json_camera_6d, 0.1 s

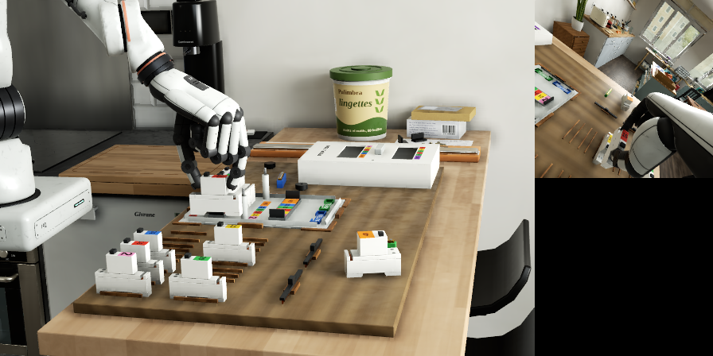R -89 0 1504, 5 97 25, 97 2 -26, 23, tips 21 36 176, 22 96 178, 9 64 89, -14 60 80, -31 59 73. Base. Camera 544, -4 -97 -25
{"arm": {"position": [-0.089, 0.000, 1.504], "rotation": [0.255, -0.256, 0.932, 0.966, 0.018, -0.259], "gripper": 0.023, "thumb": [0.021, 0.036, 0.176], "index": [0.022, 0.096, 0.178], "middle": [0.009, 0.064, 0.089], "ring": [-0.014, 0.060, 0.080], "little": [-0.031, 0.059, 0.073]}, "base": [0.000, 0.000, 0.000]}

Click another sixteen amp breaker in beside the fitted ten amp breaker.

{"arm": {"position": [-0.094, -0.015, 1.566], "rotation": [0.252, -0.261, 0.932, 0.967, 0.025, -0.254], "gripper": 0.008, "thumb": [0.023, 0.058, 0.171], "index": [0.025, 0.075, 0.172], "middle": [0.009, 0.064, 0.089], "ring": [-0.014, 0.060, 0.079], "little": [-0.030, 0.059, 0.073]}, "base": [0.000, 0.000, 0.000]}
